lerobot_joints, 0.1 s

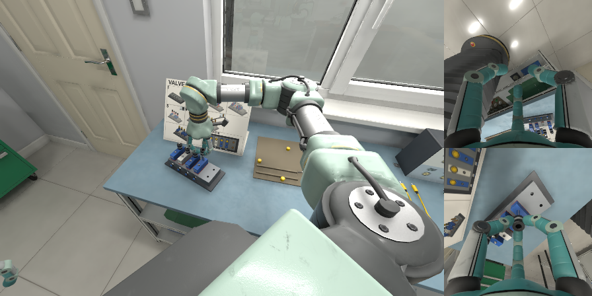R joints 83 49 -86 100 -130 108 70, 503 -274 906, 0 0 -100, -60 80 0, 17, tips 0 -16 147, 15 9 147, -14 8 146. L joints 87 62 -83 126 -128 117 56, 391 291 959, -1 1 -100, 86 51 0, 41, tips 0 28 146, 25 -14 147, -25 -15 147. Torso joints 358. Base. Head -38 46. Camera 90 -48 1394, 55 -43 -72, -61 -79 0
{"right_j1.pos": 82.9, "right_j2.pos": 48.9, "right_j3.pos": -86.4, "right_j4.pos": 100.3, "right_j5.pos": -129.6, "right_j6.pos": 108.0, "right_j7.pos": 69.9, "right_grip.pos": 12, "right_thumb_x.pos": 0.0, "right_thumb_y.pos": -16.0, "right_thumb_z.pos": 146.8, "right_index_x.pos": 15.2, "right_index_y.pos": 9.1, "right_index_z.pos": 146.6, "right_middle_x.pos": -14.1, "right_middle_y.pos": 8.2, "right_middle_z.pos": 146.3, "left_j1.pos": 86.8, "left_j2.pos": 61.8, "left_j3.pos": -82.6, "left_j4.pos": 125.8, "left_j5.pos": -127.7, "left_j6.pos": 116.6, "left_j7.pos": 55.7, "left_grip.pos": 29, "left_thumb_x.pos": 0.0, "left_thumb_y.pos": 28.2, "left_thumb_z.pos": 146.3, "left_index_x.pos": 25.1, "left_index_y.pos": -14.0, "left_index_z.pos": 146.8, "left_middle_x.pos": -25.2, "left_middle_y.pos": -14.8, "left_middle_z.pos": 147.0, "t1.pos": 357.8, "forward.pos": 0.0, "left.pos": 0.0, "turn_left.pos": 0.0, "pan.pos": -37.7, "tilt.pos": 45.7}

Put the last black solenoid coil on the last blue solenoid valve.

{"right_j1.pos": 82.4, "right_j2.pos": 48.9, "right_j3.pos": -86.4, "right_j4.pos": 100.3, "right_j5.pos": -129.8, "right_j6.pos": 107.5, "right_j7.pos": 70.2, "right_grip.pos": 2, "right_thumb_x.pos": 0.0, "right_thumb_y.pos": -11.5, "right_thumb_z.pos": 145.1, "right_index_x.pos": 9.1, "right_index_y.pos": 5.8, "right_index_z.pos": 144.1, "right_middle_x.pos": -10.0, "right_middle_y.pos": 4.2, "right_middle_z.pos": 144.3, "left_j1.pos": 86.8, "left_j2.pos": 61.8, "left_j3.pos": -82.6, "left_j4.pos": 125.8, "left_j5.pos": -127.6, "left_j6.pos": 116.6, "left_j7.pos": 55.6, "left_grip.pos": 29, "left_thumb_x.pos": 0.0, "left_thumb_y.pos": 28.1, "left_thumb_z.pos": 146.3, "left_index_x.pos": 25.0, "left_index_y.pos": -13.9, "left_index_z.pos": 146.9, "left_middle_x.pos": -25.7, "left_middle_y.pos": -14.6, "left_middle_z.pos": 146.8, "t1.pos": 357.8, "forward.pos": 0.0, "left.pos": 0.0, "turn_left.pos": 0.0, "pan.pos": -37.7, "tilt.pos": 45.7}
